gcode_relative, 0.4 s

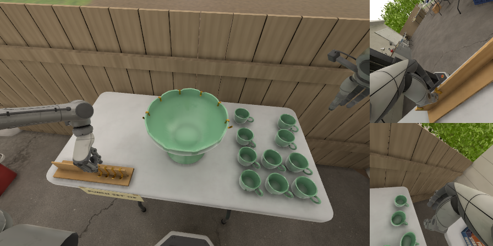R 583 -433 348, 2 1 -100, 63 -78 0, 34, tips 14 25 134, 25 76 136, 6 76 136, -11 77 131. L 387 398 92, -1 -26 -97, 100 0 -1, 9, tips 16 -32 134, 17 -68 136, 6 -47 80, -11 -44 71. Base. Head 7 50. Camera 131 9 727, 63 8 -77, 12 -99 0

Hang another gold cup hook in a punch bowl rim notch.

T2 G91 G1 X-0.4 Y0.1 Z-10.7 A0.0 B0.4 C0.0 S0.0
T2 M100 (thumb) 1.3 -6.7 0.0
T2 M100 (index) 1.1 10.9 -0.7
